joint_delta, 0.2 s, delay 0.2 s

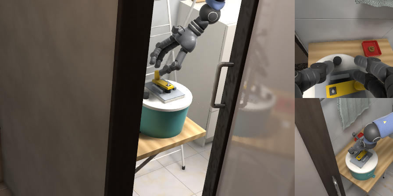R joints 124 44 -126 122 -64 -24 -108, 814 -284 275, 61 -12 -78, -3 -99 13, 36, tips 0 -30 176, 15 28 178, -15 29 178. Torso joints 633. Base. Camera 1647 1128 1083, -42 -75 -50, -89 44 10

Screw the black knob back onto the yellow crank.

R463535519505552465367499t500500500i500500500m500500500 B500500500
